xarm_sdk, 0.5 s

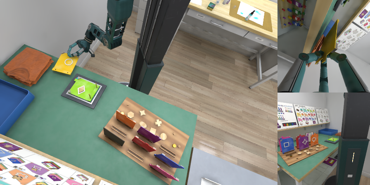R 380 -159 44, 81 57 -9, 8 5 100, 0, tips 0 -9 152, 5 3 151, -6 3 151. Base. Camera 215 558 863, -25 -39 -89, -95 26 15
arm.set_servo_cartesian([379.6, -158.8, 44.1, 95.3, -0.3, 125.1])
arm.set_gripper_position(0)
arm.move_thumb(0.0, -9.3, 152.0)
arm.move_index(5.1, 3.0, 151.3)
arm.move_middle(-5.5, 3.2, 151.2)
base.move(0.0, 0.0, 0.0)

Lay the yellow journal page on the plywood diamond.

arm.set_servo_cartesian([383.0, -142.1, 60.4, 94.4, -0.9, 132.5])
arm.set_gripper_position(183)
arm.move_thumb(0.0, 16.6, 134.6)
arm.move_index(-25.0, -14.6, 123.8)
arm.move_middle(23.7, -13.4, 124.0)
base.move(0.3, 0.0, 0.0)
